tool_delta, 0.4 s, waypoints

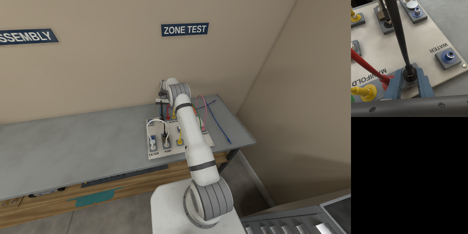R -97 621 620, -8 72 -69, -99 1 13, 24. Base. Head -13 46. Camera 675, 0 72 70, 100 0 0

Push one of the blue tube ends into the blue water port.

R504498454501478502497 B500500500
